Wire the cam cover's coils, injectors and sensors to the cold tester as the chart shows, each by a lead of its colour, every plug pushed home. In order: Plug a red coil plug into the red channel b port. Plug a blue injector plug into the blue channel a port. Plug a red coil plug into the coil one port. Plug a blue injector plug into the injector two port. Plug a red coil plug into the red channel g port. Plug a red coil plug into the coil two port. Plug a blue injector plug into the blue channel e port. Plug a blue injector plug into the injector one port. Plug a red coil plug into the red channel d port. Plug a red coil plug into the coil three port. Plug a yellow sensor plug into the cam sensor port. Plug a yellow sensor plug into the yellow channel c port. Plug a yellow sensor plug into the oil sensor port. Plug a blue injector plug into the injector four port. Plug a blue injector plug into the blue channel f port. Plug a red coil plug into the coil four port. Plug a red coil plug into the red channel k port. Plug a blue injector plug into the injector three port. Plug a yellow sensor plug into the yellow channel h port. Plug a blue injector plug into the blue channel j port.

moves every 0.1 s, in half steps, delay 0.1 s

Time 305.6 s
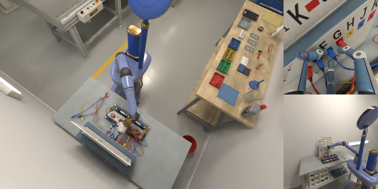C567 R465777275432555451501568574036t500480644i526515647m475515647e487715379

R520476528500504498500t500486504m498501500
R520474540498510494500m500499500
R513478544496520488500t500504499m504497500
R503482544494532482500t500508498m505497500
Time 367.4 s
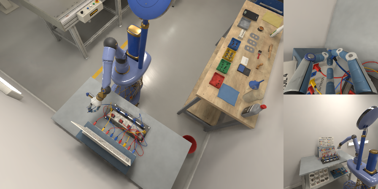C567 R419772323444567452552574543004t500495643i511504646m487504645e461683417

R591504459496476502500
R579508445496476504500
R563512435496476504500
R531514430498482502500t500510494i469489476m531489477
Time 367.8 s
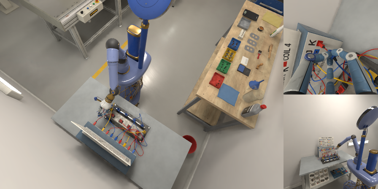C567 R439773313452565441541576550004t500495643i511504646m487504645e464684414

R503514436498488502500
R487512450498492500500
R482508468498496500500
R488502484t500509495
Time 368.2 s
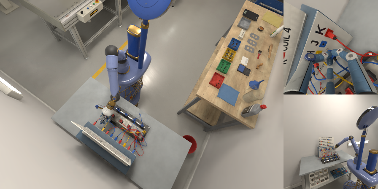C567 R442776299457563436535577553004t500495643i511504646m487504645e462689405

hold
hold
Rt500508495i469490477m531490478
R498500500
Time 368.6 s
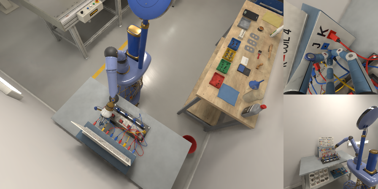C567 R441777297457563435535578553004t500495643i511504646m487504645e462690403

hold
hold
Ri468490476m532489477
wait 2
R498500498498500502500
R494500494494498504500
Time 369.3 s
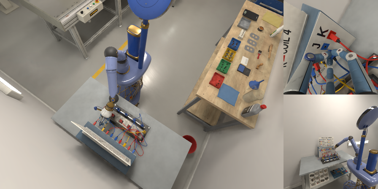C567 R440777297457563435535578553004t500494643i510504646m487504645e462690403

R494500492t500507496m532490476
R496498494
R498498496
Ri467490475
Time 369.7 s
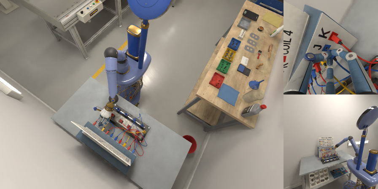C567 R439776296457561433533580551004t500494643i511504646m487504645e462690402

R500500500
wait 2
R500500498t500506497m533490476
R498500494m533490475
R496500492
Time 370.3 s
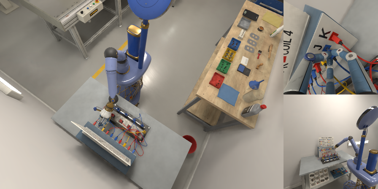C567 R439777296457560433533580551004t500494643i510504646m487504645e461691402

R496500494i467491475m533490476
R498500496
Rt500505497
R498500498t500505498
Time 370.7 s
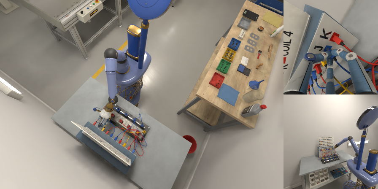C567 R439777294457561433533580551004t500494643i510504646m487504645e461691401

hold
hold
R496500494
R494500490t500504498m532491476
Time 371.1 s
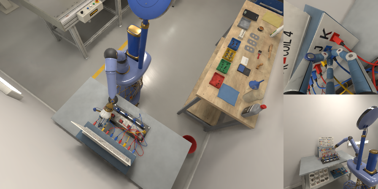C567 R439777294457561433533580551004t500494643i510504646m487504645e461691401

R492500488i468491476
R490502486t500503499m532491477
R488502482i468491476
R488502482i467491475m532490476
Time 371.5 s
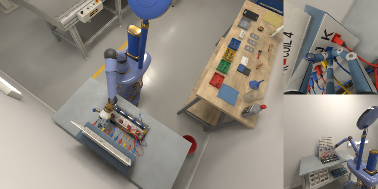C567 R438776293457561433533580551004t500495643i511505646m487505645e461692400

R490502486
Rm532490476
hold
Rm533489476
Rt500501500i472489480m527488481
R496502492i488496494m512496494
R498502496t500499500i500500501m500500501
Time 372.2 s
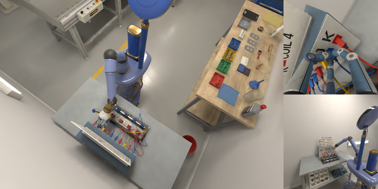C567 R437776292457561433533579551004t500496643i511506646m488506645e460693400

R500502498t500499500i501501500m499501500
R500502502t500498500i501501500m499501500
R500502502t500497500i501501499m499501499
R502500504t500492501i503503500m496503500
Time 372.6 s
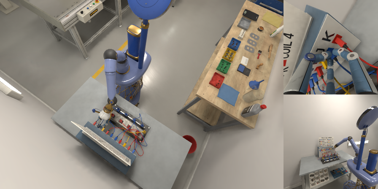C567 R437776292457560433533580551008t500494643i513507646m485507646e460692400

R506494512t500484503i507505500m492506500
R508484522m491507501
R502474534t500491502m493506501
R493466544m498502501
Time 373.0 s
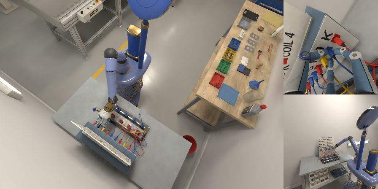C567 R438775295457560433533580551026t500481645i518510646m479511646e461690402

R479460558t500499501m503499501
R465458568m504498500
R453460571m503498500
R443462571
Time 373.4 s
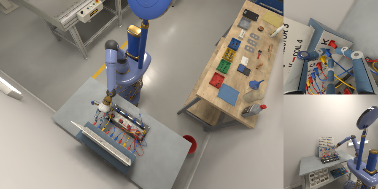C567 R434767307457560433533580551031t500477647i520512646m478513647e462683416

R437464569
R437466567
R435470563
R437474561
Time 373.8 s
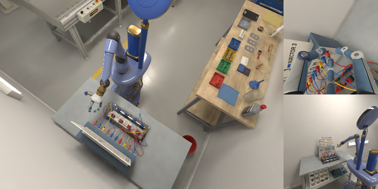C567 R422759322457560433532580551030t500477647i520512646m480512647e464678431

R445478551
R458484539502500498500
R476492522
R490498508
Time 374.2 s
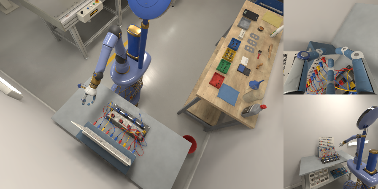C567 R410754333457560433533580551030t500477647i520512646m480512647e466677439

hold
R500500500
hold
hold
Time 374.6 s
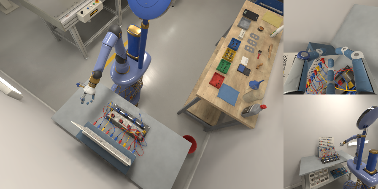C567 R409754334457561433533579551030t500477647i520512646m480512647e466676440

hold
hold
hold
hold
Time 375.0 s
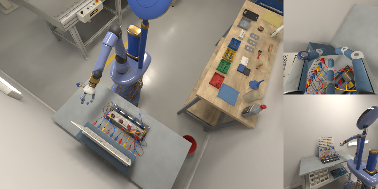C567 R409754334457561433533579551030t500477647i520512646m480512647e466676440

hold
hold
hold
hold
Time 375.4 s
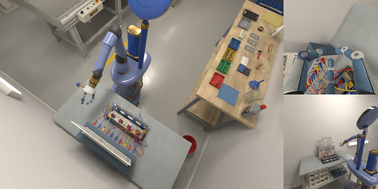C567 R409754334457561433533579551030t500477647i520512646m480512647e466676440

done
